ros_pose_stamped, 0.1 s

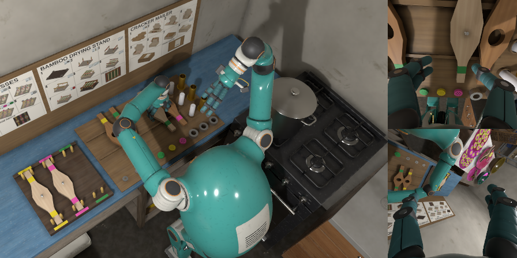R 182 37 636, 0 66 -75, -64 58 51, 126, tips 0 -75 146, 12 74 147, -12 74 147. L 524 -45 95, -1 0 -100, 3 -100 0, 76, tips 0 47 145, 12 -46 146, -12 -46 147. Base. Camera -300 628 1600, 36 -42 -83, -61 -78 13
right_pose: {position: {x: 0.1816, y: 0.0369, z: 0.6358}, orientation: {x: -0.317, y: 0.879, z: 0.334, w: 0.122}}
right_gripper: {position: 0.1261}
right_thumb: {thumb_x: 0.0000, thumb_y: -0.0749, thumb_z: 0.1456}
right_index: {index_x: 0.0115, index_y: 0.0737, index_z: 0.1467}
right_middle: {middle_x: -0.0115, middle_y: 0.0737, middle_z: 0.1467}
left_pose: {position: {x: 0.5237, y: -0.0449, z: 0.0954}, orientation: {x: -1.000, y: -0.017, z: 0.005, w: 0.002}}
left_gripper: {position: 0.0759}
left_thumb: {thumb_x: 0.0000, thumb_y: 0.0468, thumb_z: 0.1455}
left_index: {index_x: 0.0115, index_y: -0.0460, index_z: 0.1465}
left_middle: {middle_x: -0.0115, middle_y: -0.0464, middle_z: 0.1470}
base: {forward: 0.0000, left: 0.0000, turn_left: 0.000}

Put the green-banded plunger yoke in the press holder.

right_pose: {position: {x: 0.1816, y: 0.0370, z: 0.6358}, orientation: {x: -0.317, y: 0.879, z: 0.335, w: 0.122}}
right_index: {index_x: 0.0115, index_y: 0.0736, index_z: 0.1468}
right_middle: {middle_x: -0.0115, middle_y: 0.0736, middle_z: 0.1468}
left_pose: {position: {x: 0.5265, y: -0.0679, z: 0.0864}, orientation: {x: -1.000, y: -0.017, z: 0.000, w: 0.002}}
left_gripper: {position: 0.0761}
left_thumb: {thumb_x: 0.0000, thumb_y: 0.0463, thumb_z: 0.1455}
left_index: {index_x: 0.0115, index_y: -0.0457, index_z: 0.1464}
left_middle: {middle_x: -0.0115, middle_y: -0.0461, middle_z: 0.1470}
base: {forward: 0.0000, left: 0.0001, turn_left: 0.000}
